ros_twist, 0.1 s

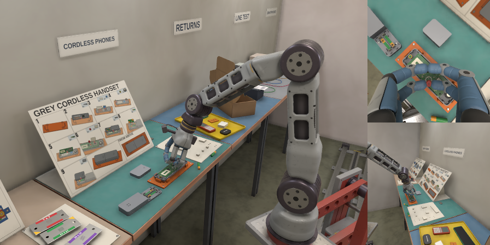R 618 -360 850, 40 -14 -91, -31 -95 0, 0, tips 18 -8 130, 18 5 130, -18 12 130, -18 -12 130. Base. Camera 1078 524 1467, -46 -79 -41, -87 50 2

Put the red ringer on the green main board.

twist: {linear: {x: 0.002, y: 0.001, z: -0.006}, angular: {x: 0.00, y: 0.03, z: -0.02}}
gripper: {position: 0.000}
thumb: {thumb_x: 0.000, thumb_y: 0.000, thumb_z: 0.000}
index: {index_x: 0.000, index_y: 0.000, index_z: 0.000}
middle: {middle_x: 0.000, middle_y: 0.000, middle_z: 0.000}
ring: {ring_x: 0.000, ring_y: 0.000, ring_z: 0.000}
cmd_vel: {linear: {x: 0.000, y: 0.000}, angular: {z: 0.00}}
